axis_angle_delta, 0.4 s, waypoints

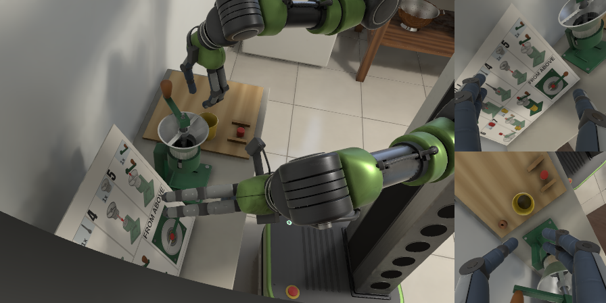R 494 -14 181, 5 6 -100, -77 64 0, 36, tips 0 -27 145, 12 26 147, -12 26 146. L 463 297 229, 79 -19 -58, -58 -53 -62, 126, tips 0 75 145, 12 -74 147, -12 -74 147. Base. Camera 444 651 782, -2 -64 -77, -100 -6 7

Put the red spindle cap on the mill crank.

right position: -10.2 -5.0 -11.8; rotation: -0.16 0.08 0.98 26.6; gripper: 3.6; thumb: 0.0 0.0 0.1; index: 0.0 0.0 0.0; middle: 0.0 0.0 0.0
left position: 0.0 0.0 0.0; rotation: 0.89 -0.41 0.20 0.1
base: 0.0 0.0 0.0
